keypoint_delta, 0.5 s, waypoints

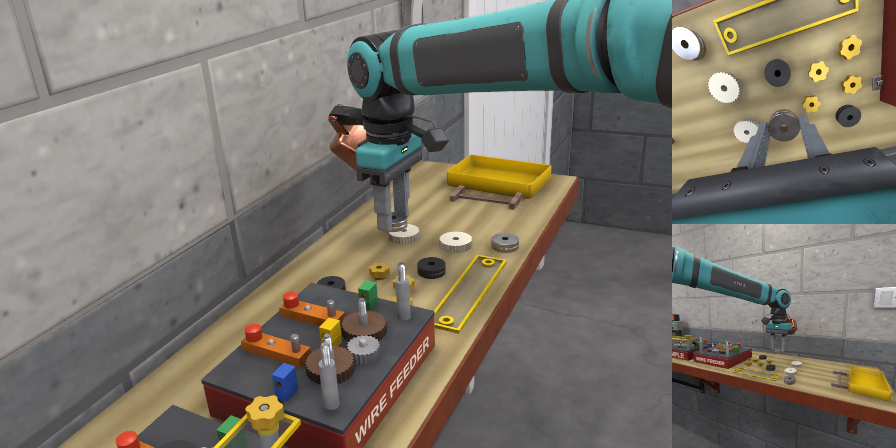R 50 391 854, 0 100 0, -56 -1 -83, 41. Camera 1350, -4 42 91, 100 9 0

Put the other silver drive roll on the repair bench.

R503562510496500494506501510
